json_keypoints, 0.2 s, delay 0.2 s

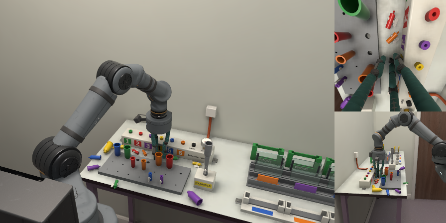R 580 -48 836, 2 0 -100, 72 70 2, 28. Base. Camera -390 -394 1641, 82 27 -50, 32 -95 2
{"arm": {"points": [577.5, -48.5, 956.0, 563.1, -65.0, 835.6, 597.6, -31.5, 836.5]}, "base": [0.0, 0.0, 0.000]}

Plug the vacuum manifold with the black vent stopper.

{"arm": {"points": [577.0, -48.5, 955.5, 570.3, -57.6, 835.3, 589.7, -38.8, 835.8]}}
